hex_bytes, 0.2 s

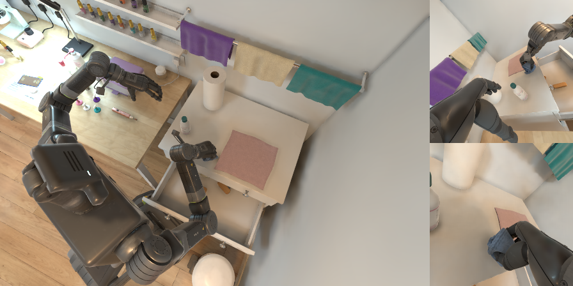R 2 1018 404, 5 100 5, 86 -7 50, 11, tips 16 37 123, 21 63 125, 4 63 125, -13 60 122, -27 61 109. L -256 831 577, 18 98 -1, -98 18 6, 96, tips 15 12 123, 21 -106 124, 4 -106 125, -13 -107 122, -28 -104 102. Base. Camera 1397, 4 91 41, 100 -5 0

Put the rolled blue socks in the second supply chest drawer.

7FA7C67097CB814758FE88008008008007EC80B800800800800800800800800800800800800800800800000800800800800800800800800800800800800800800800800800800
